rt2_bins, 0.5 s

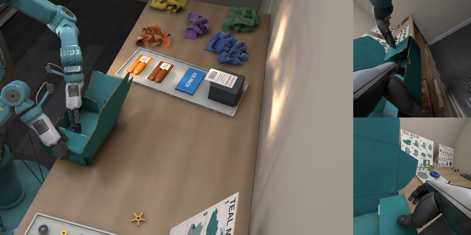R 462 -132 952, 29 27 -92, 64 -76 -2, 46, tips 22 13 125, 21 74 125, 4 74 125. L 400 57 880, -2 5 -100, -43 90 5, 96, tips 16 8 123, 21 -106 124, 4 -107 125. Base. Camera 905 -796 1883, -11 69 -72, 97 22 7

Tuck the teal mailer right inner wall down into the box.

0 128 128 128 128 129 128 189 123 133 126 128 128 128 128 128 128 128 128 128 128 128 128 31 128 128 128 128 128 128 128 129 128 128 128 128
